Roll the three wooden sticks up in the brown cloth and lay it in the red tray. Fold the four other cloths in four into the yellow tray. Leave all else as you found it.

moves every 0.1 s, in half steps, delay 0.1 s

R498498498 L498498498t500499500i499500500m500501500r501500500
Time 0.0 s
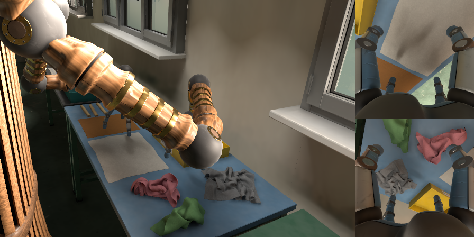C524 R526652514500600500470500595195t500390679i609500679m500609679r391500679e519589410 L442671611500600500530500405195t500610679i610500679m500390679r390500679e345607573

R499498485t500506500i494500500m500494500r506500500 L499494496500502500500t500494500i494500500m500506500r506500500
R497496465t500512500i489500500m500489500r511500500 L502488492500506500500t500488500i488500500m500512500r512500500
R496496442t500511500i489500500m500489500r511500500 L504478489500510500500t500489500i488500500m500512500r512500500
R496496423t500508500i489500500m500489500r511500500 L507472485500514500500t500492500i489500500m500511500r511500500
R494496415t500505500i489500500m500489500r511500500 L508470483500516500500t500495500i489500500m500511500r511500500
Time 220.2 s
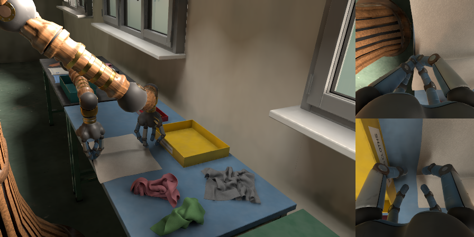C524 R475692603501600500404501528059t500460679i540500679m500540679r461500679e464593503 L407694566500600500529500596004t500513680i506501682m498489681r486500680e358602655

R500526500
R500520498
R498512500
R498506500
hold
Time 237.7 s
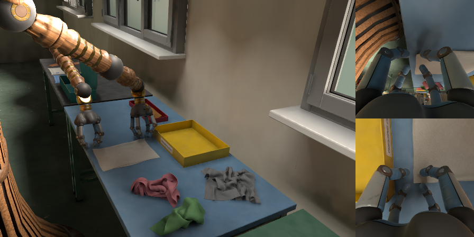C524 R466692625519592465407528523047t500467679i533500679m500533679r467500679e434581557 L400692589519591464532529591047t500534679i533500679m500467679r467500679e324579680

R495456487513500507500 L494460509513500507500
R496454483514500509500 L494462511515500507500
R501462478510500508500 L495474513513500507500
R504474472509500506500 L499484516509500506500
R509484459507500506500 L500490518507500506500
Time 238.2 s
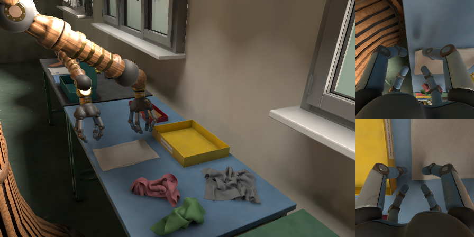C524 R465682621514596476406521525060t500460679i540500679m500540679r460500679e453581541 L399684593514596475530520593060t500540679i540500679m500460679r460500679e327575683

R514486446507502506500 L504492519509500504500
R520488435507502506500e541510421 L511494517509500504500
R523490429507500506500 L513494515509500506500
R522492427507500506500 L515496517509500506500
R519494428507500506500 L517496516509500504500e527496498
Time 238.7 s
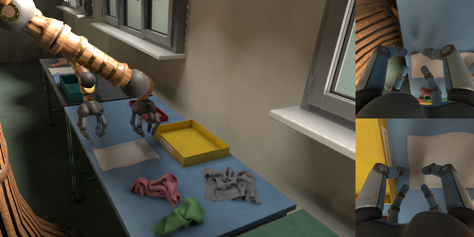C524 R470679605510598483405515527060t500460679i540500679m500540679r460500679e465585518 L401682599509598482529514595060t500540679i540500679m500460679r460500679e333572684

R518496434507500506500 L518498512509500504500
R515498440507500506500 L519500508507500504500
R509500440505500505500 L523500509507500504500
R501504439505500505500 L527500508507500504500
R493508439505500503500e500512433 L531500507507500504500
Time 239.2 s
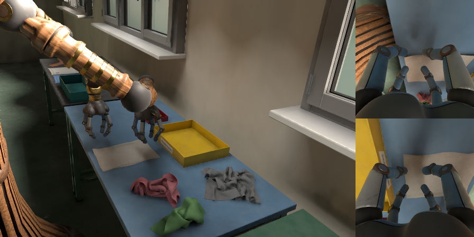C524 R473679588506599490404508527060t500460679i540500679m500540679r460500679e469589494 L407682603506599490529508595060t500540679i540500679m500460679r460500679e341571683

R487508438505500503500e498510432 L535502509507500504500
R481510437505500503500 L539504510506500501500
R477512436505500505500 L541504511506500501500
R472516441505500505500 L541506511507500504500
R472518447505502503500 L541508511507500504500
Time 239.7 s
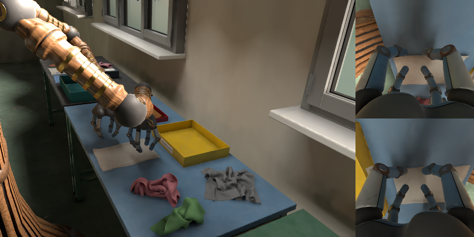C524 R469682572502600497404503528060t500460679i540500679m500540679r460500679e467594473 L418683607502600496528504596060t500540679i540500679m500460679r460500679e351571681

R473518453503500503500 L541510511505500503500
R471520461503500505500 L539510510506500501500
R474522470 L535516508
R476524477 L530522504
R483520486500500500500 L522520501
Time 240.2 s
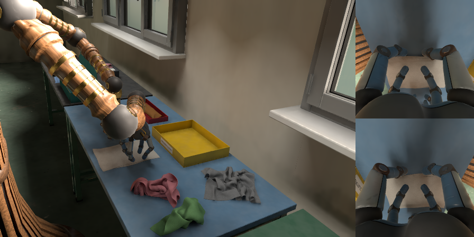C524 R462688561500600500404500528060t500460679i540500679m500540679r460500679e461598459 L429688610500600500528500596060t500540679i540500679m500460679r460500679e362572677

R488516491 L514516501
R493508494 L508508500
hold
hold
hold
hold
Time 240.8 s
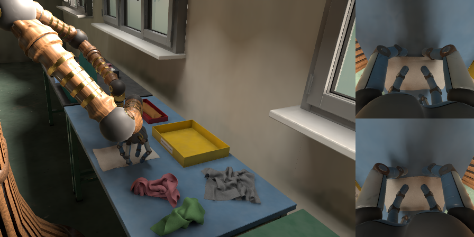C524 R459691559500600500404500528060t500460679i540500679m500540679r460500679e459599457 L432691610500600500528500596060t500540679i540500679m500460679r460500679e364574674

hold
R500500502 L498498500
hold
R498500502
L498500500
hold
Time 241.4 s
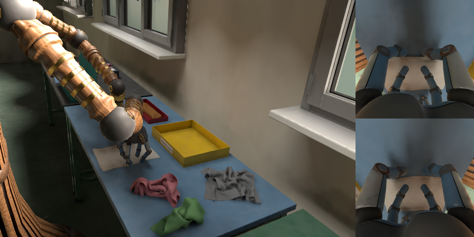C524 R459691560500600500404500528060t500460679i540500679m500540679r460500679e459599458 L432691610500600500528500596060t500540679i540500679m500460679r460500679e364574675

hold
R498504500 L498506500
R498512500 L498514502
R498518502 L496518501
R495518503 L496520501
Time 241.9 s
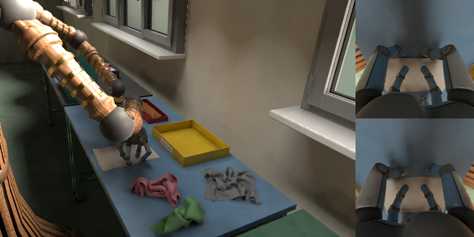C524 R459693560500600500404500528060t500460679i540500679m500540679r460500679e459600458 L432693611500600500528500596060t500540679i540500679m500460679r460500679e364574674

R496516501 L498520502
R498516502 L498518500500500500500
R498510500 L498510500
hold
hold
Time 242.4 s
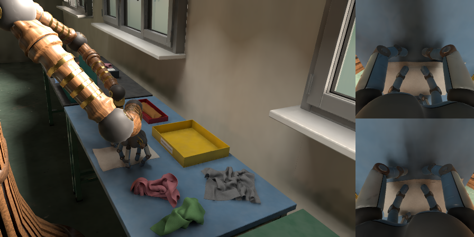C524 R459698561500600500404500528060t500460679i540500679m500540679r460500679e458601459 L432697611500600500528500596060t500540679i540500679m500460679r460500679e364577673

L498500500
R498502500 L500502500
L500504500
R498502500
Lr499501501
L498500500r500501500
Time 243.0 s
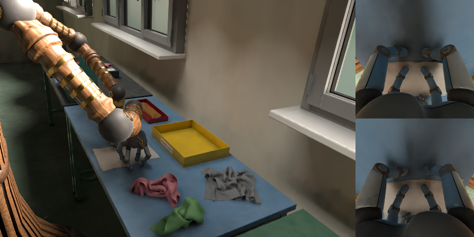C524 R459698561500600500404500528060t500460679i540500679m500540679r461500679e458601459 L432698611500600500528500596059t500540679i540500679m500460679r460499679e364577672

R498502500 L498502500
hold
Rr499500501 L498502500
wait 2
Rt500504500i496500500m500496500r503500501 L498502500t500495500i495500500m500504500r504500500
R498502502t500505500i495500500m500495500r504500500 L499502496m500505500
R497502503t500505500i495500500r505500500 L501502494t500495500i495500500r504500500
R495502505t500505500i495500500m500495500r505500500 L501502494t500495500i495500500m500504500r504500500
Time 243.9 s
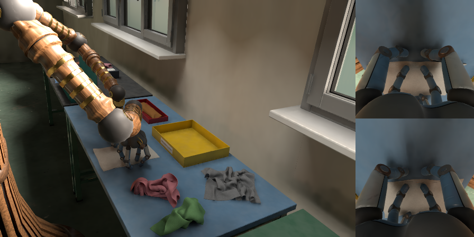C524 R459698561500600501404500528052t500464679i536500679m500536679r464499679e458601460 L432698610500600500528500596051t500535679i536500679m500464678r463500678e364578672

R495502505t500505500i495500500m500495500r504501500 L501502494t500495500i495500500m500504501r504500501
R495502505t500505500i495500500m499495500r504501500 L502502492t500495500i495500500m500504501r504500501
R493502505t500505500i495500500m499495500r504501501 L502502492t500495500i495500500m499504501r504499501
R493502505t500505500i495500500m499495500 L502502492t500495500i495500500m499505500r505499500
R495502505t500505500i495500500m499495500r504501501 L504502493t500495500i495500500m499505500r505499500
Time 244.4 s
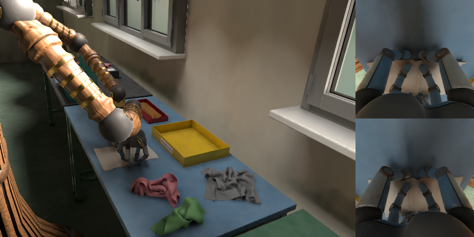C524 R458698563500600501404500528037t500472679i529500679m501529679r471499678e458602461 L433698609500600500528500596037t500528679i529500679m501471679r470501679e365578671

R495502505t500505500i494500500m499495500r504501500 L504502493t500495500i494500500m499505500r505499500
R495502505t500505500i494500500m499495500r504502500 L502502492t500495500i494500500m498504500r505499500
R495502505t500505500i494500500m499495500r504502501 L502502492t500495500i494500500m498505500r505499500
R495502505t500505500i494500500m499495500r503502501 L501502494t500495500i494500500m498504500r505499500
Rt500505500i494500500m499495500r504502501 Lt500494499i494500499m499504500r505499500
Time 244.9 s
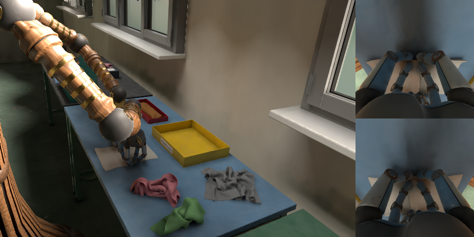C524 R457698565500600501404500528023t500480679i521500679m501522679r478498678e458602463 L434698607500600500528500596021t500520679i521500679m501478679r477501679e366579670

Rt500505500i494500500m499495500r504502501 L498502498t500494499i494500499m499504500r505499500
Rt500505500i494500499m499495500r504501500 Lt500495500i494500500m499505500r505499500
R498502498t500505500i493500499m499494499r505501500 Lt500496500i495500500m499505500r505498500
Rt500505500i494500499m499493499r505501500 Lt500496501i495500500m499505500r506498500
Rt500505500i494500499m499493499r505501500 Lt500495500i494500500m499506500r506498500
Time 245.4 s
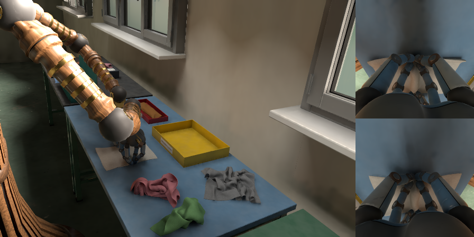C524 R457698565500600501404499528010t500488679i513500680m501517680r483499679e457602463 L434698607500600500528500596009t500512679i513500679m501483679r483502680e367579670

Rt500506499i493500499m500494499r506501499 Lt500494499i494500499m499506499r502498499
Rt500507499i492500500m500493499r506501499 Lt500493499i491501501m499502499
Rt500508500i491500500m500493499r507501499 Lt500492500i490501500
Rt500508499i496499498m500496498r507501499 Lt500491499i491501498m500504498r503500499
Ri497499496m499497498r509501500 Lt500491495i489502495m500511496r509500497
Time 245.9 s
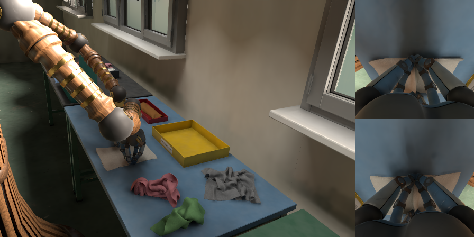C524 R457697565500600500404500528003t500491683i510501683m501513681r487499681e458602463 L434697607500600500528500596006t500510683i508498683m500484680r485500679e367579670

Rr510501499 Lt500488492i483502492m500516493r513500494
R496500499t500509496i489498496m499490496r508500495 L496502499t500487491i481502490m500518491r514500493
R497494497t500513494i483498494m498485493r512500491 L496494499
R498484500t500516492i480498491m499481490r516500488 L498482502
R498472500i481498491 L498470502
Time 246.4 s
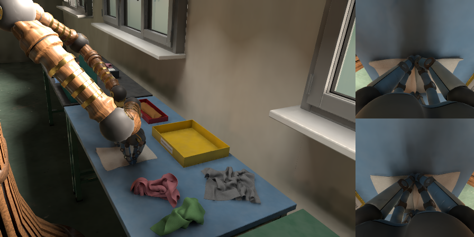C524 R457696565500600500404500528002t500492683i510502683m500513681r488500682e458602463 L434697607500600500528500596002t500509681i508498683m500486680r488501679e367578670

R497468497 L496468499500500502500
R497468497 L498470498
R498472498498500500500 L498472498
R500476500 L500476500502502500500
R500484500 L500482500
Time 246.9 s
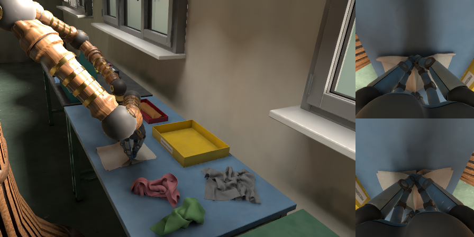C524 R457688565500600500404500528001t500492683i509502683m500513681r488499681e460600462 L434689607499600500528500596003t500509682i508498683m500486680r488501679e367574673

R500488500 L498488500500500500500
hold
L498498500
hold
hold
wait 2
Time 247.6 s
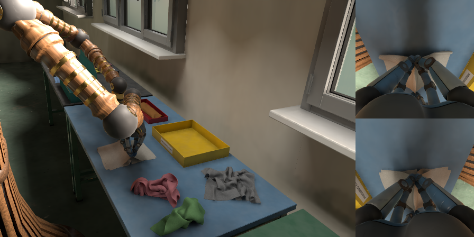C524 R457686565500600500404500528001t500492683i509502683m500513681r488499681e461599462 L434687607499600500529500596002t500509681i508498683m500487680r488501679e367573674

hold
hold
hold
hold
hold
hold
hold
hold
hold
Li481502490
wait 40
R498504498 L498504500
R497510497 L498510500
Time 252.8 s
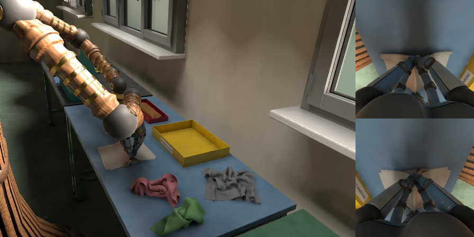C524 R457686565500600500404500528001t500492683i509502683m500513681r488499681e461599462 L434687607499600500529500596002t500508681i509497683m499487680r488501679e367573674

R496516499 L498518498
R498522500 L498522498
R498524498 L498524498
R498522498 L498522498
R497520497 L498520498
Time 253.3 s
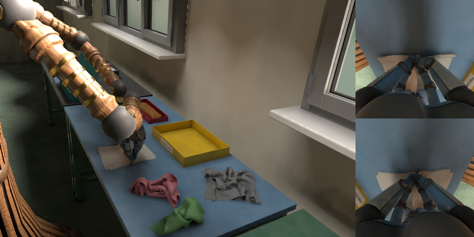C524 R457692565500600499404500528001t500492683i509502683m500513681r488499681e459601463 L434692607499600500529500596002t500508681i509497683m499487680r488501679e367576672

R497516497 L498516500
R498512498 L498512500
R498508500 L498508498
L498504498
R498502500
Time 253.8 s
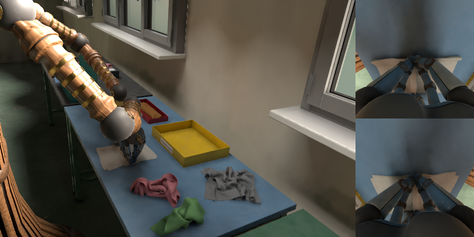C524 R457696565500600499404500528001t500492683i509502683m500512681r488499681e458602463 L434696607499600500529500596002t500508681i508497683m499487680r488501679e367578670

hold
hold
hold
R501498496m500484491
Rt500503498i492498495m500494495r506501495
R501498496t500483500i516498499m500515499r480501502
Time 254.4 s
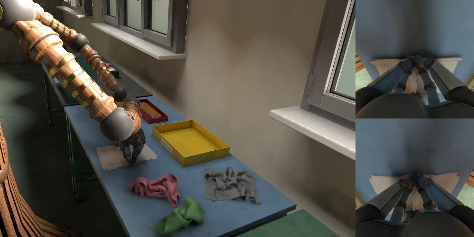C524 R457696564500600500404500528001t500492683i509502683m500512681r488499681e458602463 L434697607499600500529500596002t500508681i509497683m499486680r488501679e367578670

R501496494t500466497i533498497m500527500r472501499
R501496494i532499498m500528500r474501499
R499498494t500480498i525500498m500523500r480500498
R499498494t500491498m500512499
R501498494
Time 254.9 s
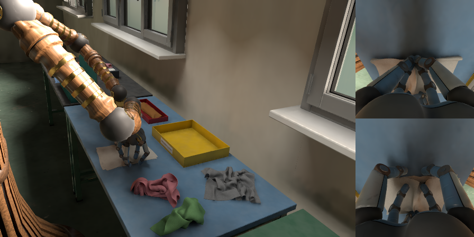C524 R457696563500600500404500528062t500458680i540500680m500540679r461500679e458601462 L434697607499600500529500596002t500508681i509497683m499486680r488501679e367578670

R501498494
R501496494
R501496494
R501498494
R501498494
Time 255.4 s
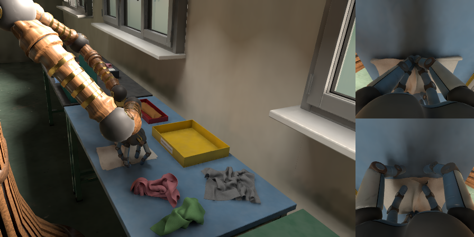C524 R458695562500600500404500528071t500454679i545500679m500545679r455500679e458601460 L434697607499600500529500596002t500508681i509497683m499486680r488501679e367578670

R501496494
R499496494
R499498494
R501498494
R501496494
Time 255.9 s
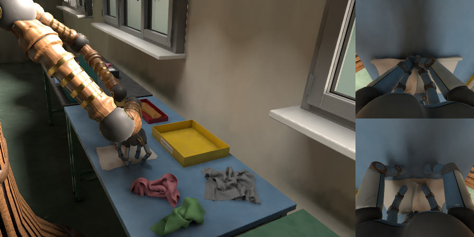C524 R459695560500600500404500528072t500454679i545500679m500545679r455500679e459601459 L434697607499600500529500596002t500508681i509497683m499486680r488501679e367578670

R501496494
R501498494
R499498496
R498498498
hold
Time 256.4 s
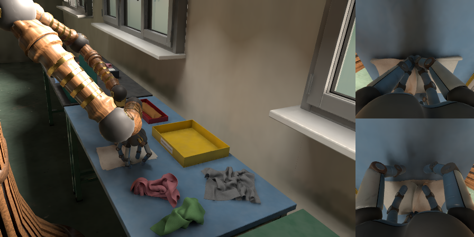C524 R459695559500600500404500528072t500454679i545500679m500545679r455500679e459600458 L434697607499600500529500596002t500508681i509497683m499486680r488501679e367578670

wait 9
R501498496t500495500i506500500m500506500r494500500
R501498494t500489500i511500500m500511500r489500500
R501500494t500485500i516500500m500516500r484500500
R503500495t500485500i515500500m500515500r485500500
R503500495
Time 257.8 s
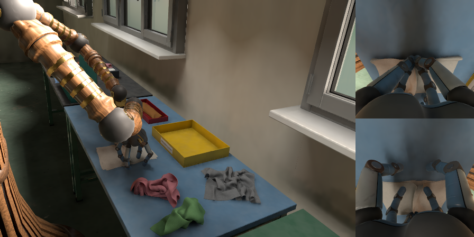C524 R460695558500600500404500528092t500444679i555500679m500555679r445500679e459600457 L434697607499600500529500596002t500508681i509497683m499486680r488501679e367578670

R503502495
R501502494
R501502496
R499504496m500501500r499500500
R499506496
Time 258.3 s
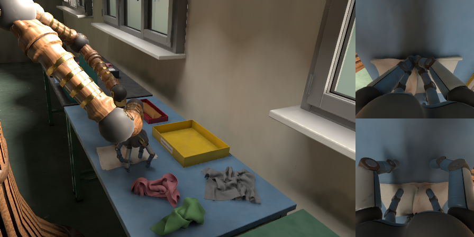C524 R461695557500600500404500528111t500434679i565500679m500565679r435500679e459600456 L434697607499600500529500596002t500508681i509497683m499486680r488501679e367578670

R498506498
R498504498
R498502500
R498502500
hold
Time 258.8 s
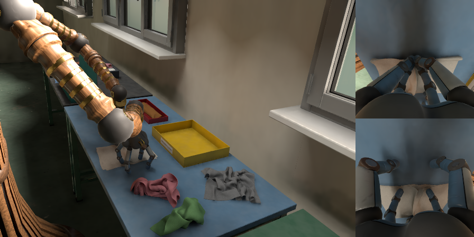C524 R461697557500600500404500528112t500434679i565500679m500565679r435500679e458600456 L434697607499600500529500596002t500508681i509497683m499486680r488501679e367578670

hold
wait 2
R500500500
R500502500
R498504500
hold
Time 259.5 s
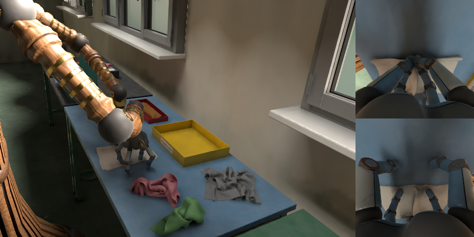C524 R461698557500600500404500528112t500434679i565500679m500565679r435500679e458600456 L434697607499600500529500596002t500508681i509497683m499486680r488501679e367578670

hold
hold
R498502498
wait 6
Rm500501501
Rt500502500i498500500m500499501r501500500
R498502500t500505500i495500500m500495500r505500500
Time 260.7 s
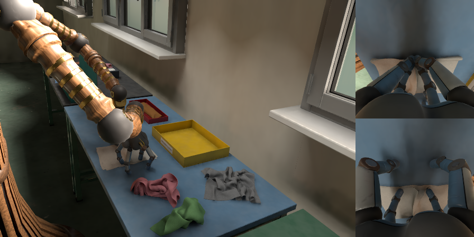C524 R461698557500600500404500528111t500434679i565500679m500565679r434500679e458600456 L434697607499600500529500596002t500508681i509497683m499486680r488501679e367578670

R496502501t500505500m500495500
R495502503t500505500i494500500m500495500r505500500
R497502503t500505500i494500500m500495500r505500500
R497502503t500505500i494500500m500495500r505501500
Rt500505500i494500500m499495500r505501500
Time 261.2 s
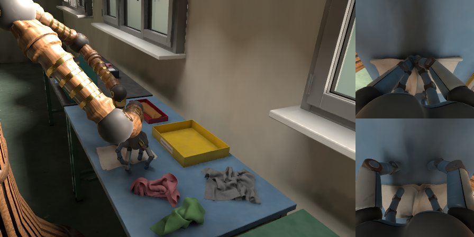C524 R460698558500600500404500528098t500442679i557500679m501560679r440499679e458600457 L434697607499600500529500596002t500508681i509497683m499486680r488501679e367578670

R497500503t500505500i494500500m499495500r505501500
R497500503t500505500i494500500m499495500r505500500
R495502503t500505500i494500500m500495500r505500500
R495502503t500505500i494500500m500495500r505500500
Rt500505500i494500500m500495500r505501500
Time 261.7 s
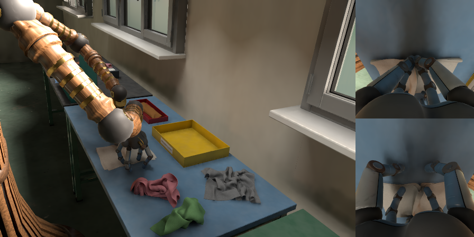C524 R460698559500600500404500528083t500450679i548500679m501553679r447499679e458601458 L434697607499600500529500596002t500508681i509497683m499486680r488501679e367578670

R498500502t500505500i494500499m499496500r504501500
R497500503t500505500i494500499m499496500r504501500
R497502503t500505500i494500500m499496500r504500500
R497500503t500505500m500496500r504500500
R497500503t500505500i496500500m500496500r504500500
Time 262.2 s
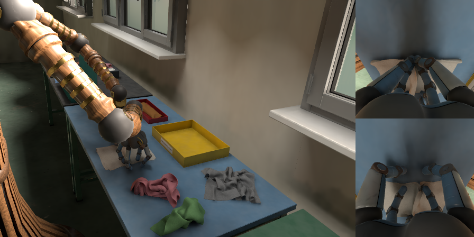C524 R459698560500600500404500528069t500458679i540500679m500546678r454500678e458601459 L434697607499600500529500596002t500508681i509497683m499486680r488501679e367578670

R497502503t500505500i495500500m500496501r504500501
R495500503t500505500i495500500m499496501r504501501
R495500503t500505500i495500500m499496501r504501501
R495502503t500505500i495500500m499495500r505501500
R495502503t500505500i495500500m499495500r505500500
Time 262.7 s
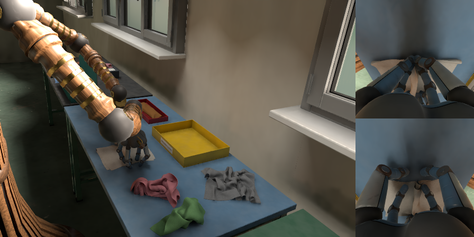C524 R459698561500600500404500528054t500466679i533500679m501540679r460500679e458601460 L434697607499600500529500596002t500508681i509497683m499486680r488501679e367578670

Rt500505500i495500500m499495500r505500500
R498502502t500505500i494500500m500495500r505500500
R497502503t500505500i494500500m500495500r505501500
R495502503t500505500i494500500m500496500r505501500
R495500503t500505500i494500500m499496501r504501501
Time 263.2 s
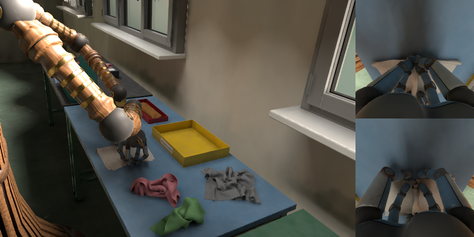C524 R458698563500600500404500528038t500474679i525500679m501532678r468499678e458602461 L434697607499600500529500596002t500508681i509497683m499486680r488501679e367578670

R495500503t500505500i494500500m499496501r504500501
R495502503t500505500i494500499m499496500r504500500
R495502503t500505500i494500499m499495500r505500500
Rt500505500i494500500m499495500r505501500
R495502503t500505500i495500500m499496500r504501500
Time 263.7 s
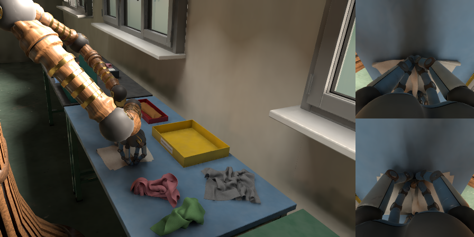C524 R457698564500600500404500528024t500482679i516500679m501525679r475499679e458602463 L434697607499600500529500596002t500508681i509497683m499486680r488501679e367578670

R495502503t500506500i495500500m500495500r505501500
R495500503t500506499i494500499m500496500r505501500
R497500503t500506500i494500500m499496501
Rt500506499i494500499m499496500r505501500
Rt500506499i492499501m499495500r505501500
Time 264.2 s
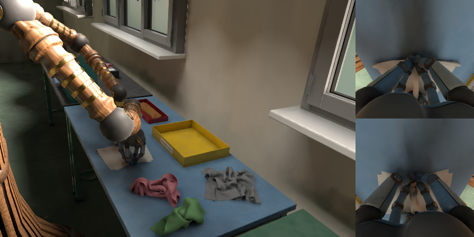C524 R457698565500600500404500528011t500489680i511501680m501519679r481499679e458602464 L434697607499600500529500596002t500508681i509497683m499486680r488501679e367578670

Rt500508500i491499500m499494500r505501500
Rt500509500m500494500r506501500
Ri493498497m500493499r506501499
Rm500492499r508501499
R497504497m499496498r509501498
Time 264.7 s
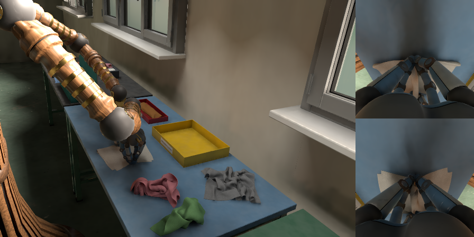C524 R457697565500600500404500528005t500491683i509503683m501516681r485499681e458602464 L434697607499600500529500596002t500508681i508497683m499487680r488501679e367578670

Ri493497497m499495497r505501498
Rt500511495i488497495m499490495r509502495
Rt500515493i483497492m499485492r513501492
Rt500516492i481497490m499483491r516501491
hold
hold
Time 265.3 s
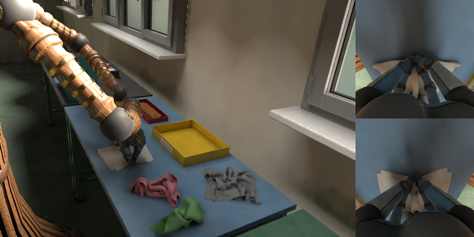C524 R457697565500600500404500528003t500492683i508503683m500515681r487498681e458602464 L434697607499600500529500596002t500508681i508497683m499487680r488501679e367578670

hold
R498498498m500483491 L498492500
R498490498 L498484500
R498482498 L498476500
R500476498 L498472498
R500472498 L498470500
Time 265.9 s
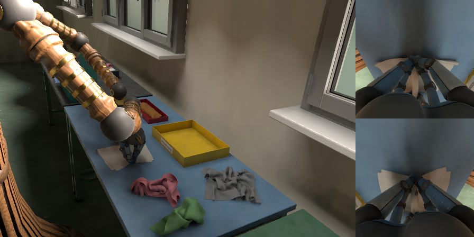C524 R457695565500600500404500528002t500493683i508504683m500515681r487498681e458602463 L434694607499600500529500596001t500508681i508497683m499487680r488501679e367577672

R498472498 L498470500
R498478498 L500474500
R498480500 L498478498
R498484500 L498482498e509486504
R498490498 L498488500
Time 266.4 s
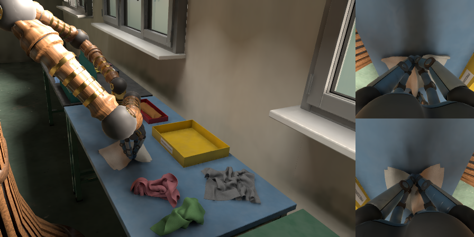C524 R457689564500600500404500528002t500493683i508504683m500515681r487498681e460600462 L434686607500600500529500596001t500508681i509497683m499487680r488501679e366573674

R498494498 L498494500
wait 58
Lr513499493
hold
hold
hold
hold
hold
hold
R498484498503500495500 L498482500503500497500
